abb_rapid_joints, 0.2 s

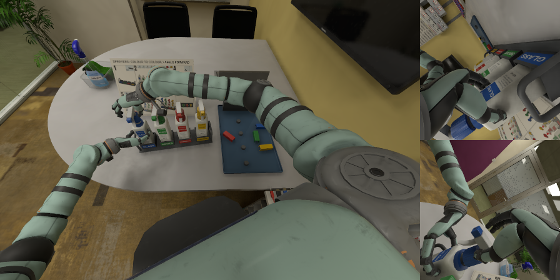R joints 73 30 -61 82 92 -43 -15, 549 83 255, 28 27 -92, 13 94 32, 46, tips 12 10 105, 20 69 106, 6 68 105. L joints 32 30 -30 73 131 -51 -153, 568 88 126, 83 -50 -24, 52 86 0, 50, tips 12 -9 104, 17 -71 105, 2 -71 105. Torso joints 284. Base. Head -24 53. Camera 103 -30 649, 49 -24 -84, -40 -92 3
T_ROB_R: MoveAbsJ [73.0,30.2,-61.3,82.3,92.2,-42.9,-14.5], vmax, fine, tool0;
T_ROB_R: g_MoveTo 46.2;
T_ROB_R: Set_thumb [12.1,9.8,104.7];
T_ROB_R: Set_index [20.4,68.9,105.5];
T_ROB_R: Set_middle [5.5,68.3,105.0];
T_ROB_L: MoveAbsJ [32.5,30.1,-29.9,73.3,131.4,-51.4,-152.9], vmax, fine, tool0;
T_ROB_L: g_MoveTo 49.7;
T_ROB_L: Set_thumb [12.5,-8.9,104.3];
T_ROB_L: Set_index [16.6,-71.3,105.1];
T_ROB_L: Set_middle [2.5,-71.1,105.4];
Set_torso [284.4];
Set_base [0.0,0.0,0.0];
Set_head [-23.7,52.6];

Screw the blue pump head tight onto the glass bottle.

T_ROB_R: MoveAbsJ [70.1,28.8,-59.7,84.0,89.3,-37.9,-17.6], vmax, fine, tool0;
T_ROB_R: g_MoveTo 46.7;
T_ROB_R: Set_thumb [12.2,9.7,104.7];
T_ROB_R: Set_index [20.4,69.0,105.5];
T_ROB_L: MoveAbsJ [32.5,30.0,-29.9,72.8,131.8,-51.9,-153.1], vmax, fine, tool0;
T_ROB_L: g_MoveTo 34.7;
T_ROB_L: Set_thumb [18.9,-46.0,93.3];
T_ROB_L: Set_index [17.0,-46.4,100.3];
T_ROB_L: Set_middle [3.1,-59.7,103.3];
Set_base [0.1,-0.1,0.0];
